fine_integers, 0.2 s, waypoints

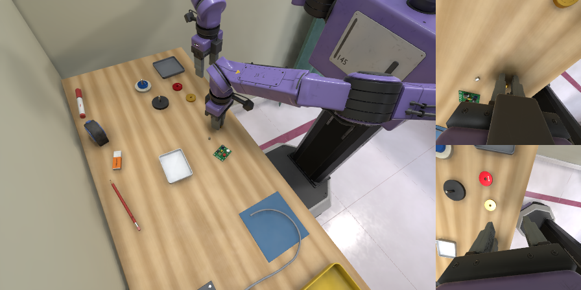R 429 -323 122, 0 0 -100, -93 -37 0, 61. L 466 -169 13, 0 0 -100, -89 -46 0, 16. Camera 751 231 631, -33 -44 -84, -86 50 7
42923,-32295,12168,25979,-17657,-38,6110,46564,-16882,1290,-26809,16370,46,1600

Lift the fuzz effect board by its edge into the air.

42927,-32293,12161,25979,-17657,-40,6110,46553,-16804,1272,-26807,16370,40,1300
